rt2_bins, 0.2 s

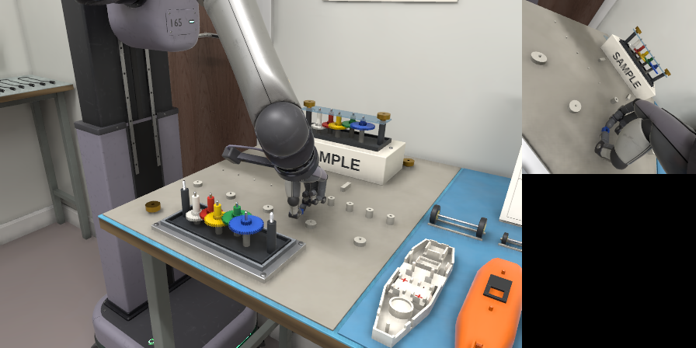R 516 -129 7, 0 0 -100, -9 100 0, 2, tips 14 28 90, 15 49 91, 5 36 59, -8 34 53. Base. Camera 822 -649 342, -55 73 -40, 80 60 0

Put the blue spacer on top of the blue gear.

0 128 128 128 128 128 128 253 128 128 128 128 128 128 128 128 128 128 128 128 128 128 128
